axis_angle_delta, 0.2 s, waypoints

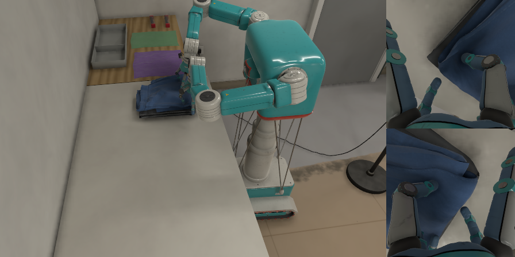R 428 -170 61, 13 -5 -99, -94 32 -14, 55, tips 0 -35 123, 94 0 111, 0 34 123, -92 0 112. L 415 10 60, 14 0 -99, 99 5 14, 50, tips 0 31 123, 95 0 110, 0 -32 123, -97 0 108. Base. Camera 477 1123 946, -5 -72 -69, -100 7 0

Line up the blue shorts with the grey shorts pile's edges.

right position: 0.3 -0.1 0.1; rotation: -0.08 -1.00 -0.01 0.6; gripper: 4.7; thumb: 0.0 0.4 0.0; index: 0.2 0.0 -0.2; middle: 0.0 -0.5 0.0; ring: -0.4 0.0 -0.4
left position: 0.3 0.0 0.0; rotation: -0.07 -1.00 0.00 0.9; gripper: 4.3; thumb: 0.0 -0.5 0.0; index: 0.1 0.0 -0.1; middle: 0.0 0.4 0.0; ring: 0.0 0.0 0.0
